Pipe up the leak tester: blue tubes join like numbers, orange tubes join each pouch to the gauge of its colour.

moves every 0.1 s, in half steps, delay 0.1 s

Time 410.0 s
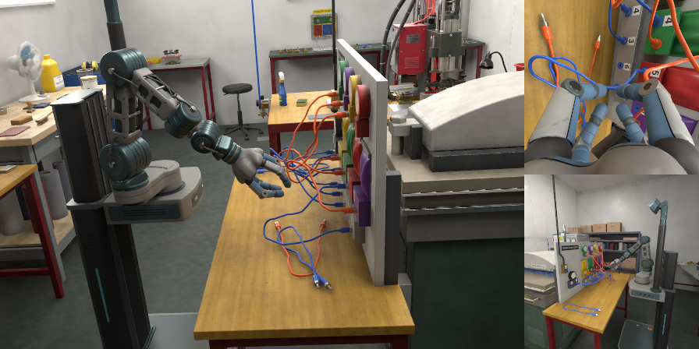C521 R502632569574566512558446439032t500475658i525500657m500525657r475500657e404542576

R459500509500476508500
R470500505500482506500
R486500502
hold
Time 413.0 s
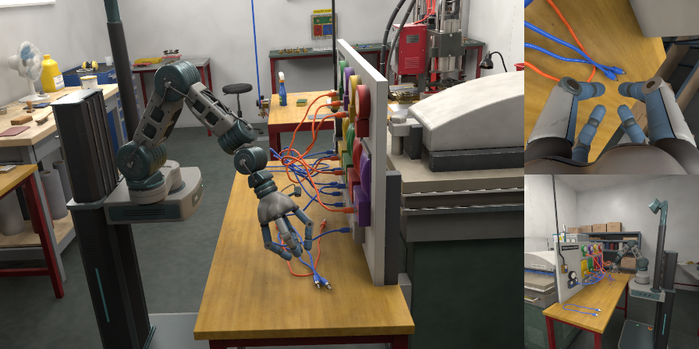C521 R511658521540582459488460409036t500473658i528500657m500527657r473500657e440552568

R518504517503514503500
R532506530503522503500
R537508537503528503500
R540516542503530503500
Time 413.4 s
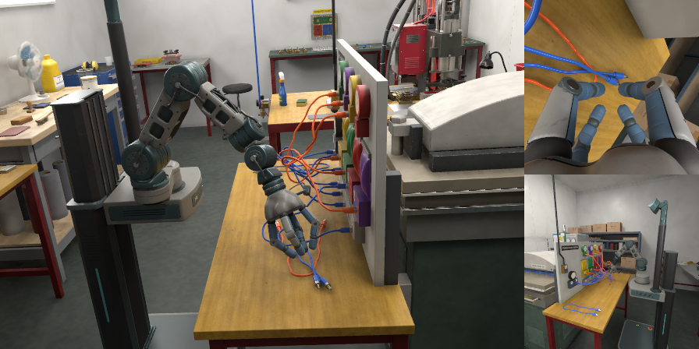C521 R515659525533583456478461410036t500473658i528500657m500527657r473500657e445553570

R539524538503528503500
R527536525501518504500
R512544513
R503540503500500500500
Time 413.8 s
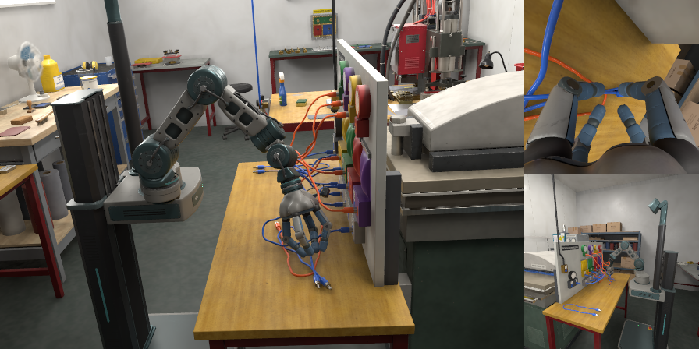C521 R522665532524585453465462414036t500473658i528500657m500527657r473500657e459557576

R501528502
R500514500
R500504500
hold
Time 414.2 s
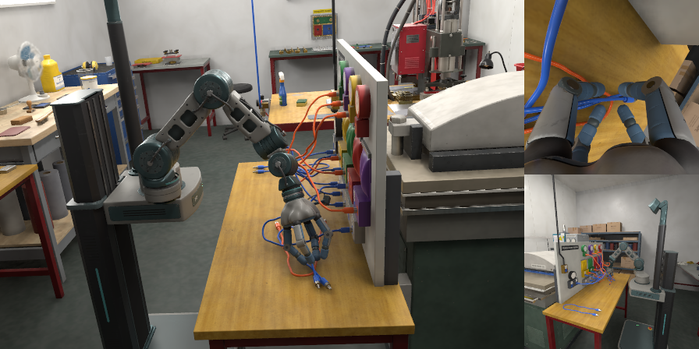C521 R522670532524585453465462414036t500473658i528500657m500527657r473500657e462561576

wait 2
Rt500505500i495500500m500496500r505500500
hold
R500502500499500498500t500505500r505500500
Rt500506500i495500500m500496500r505500500
